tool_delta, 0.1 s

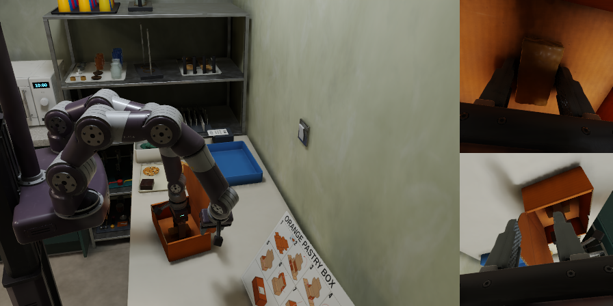R -51 801 936, -21 86 46, -96 -9 -27, 44. L -188 984 1143, -1 100 -1, -41 0 91, 55. Base. Camera 1803, 1 48 88, 100 -2 0

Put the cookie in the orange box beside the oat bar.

R500500500500500500500 L500500477
